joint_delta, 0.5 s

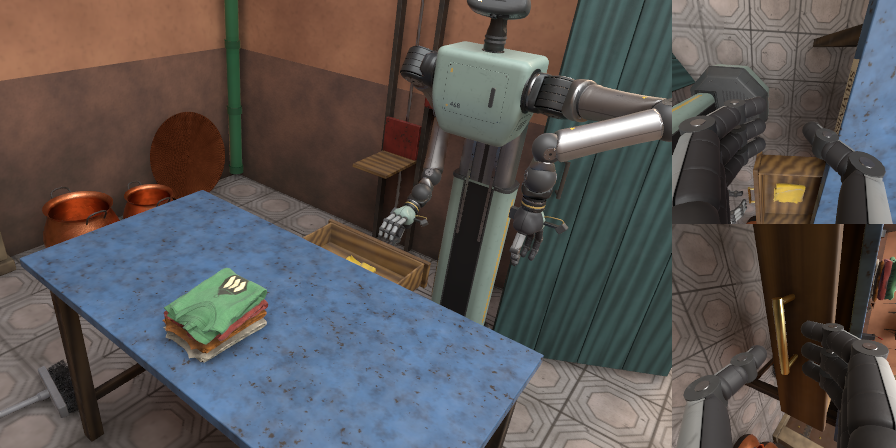R joints -58 4 -14 105 15 13 1, 227 -179 734, 86 0 -50, 50 -1 86, 34, tips 0 -26 145, 23 25 146, 0 25 147, -23 25 147. L joints 113 66 -128 129 -72 -3 -31, 379 329 963, -1 1 -100, 100 -2 -1, 36, tips 0 28 145, 23 -26 146, 0 -26 147, -23 -26 146. Torso joints 806. Base. Camera 1685 686 1716, -70 -53 -48, -63 77 6

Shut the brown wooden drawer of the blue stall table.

R537495504465495497505501t500500500i500500500m500500500r500500500 L500500500500500500500499t500500500i500500500m500500500r500500500 B500500500
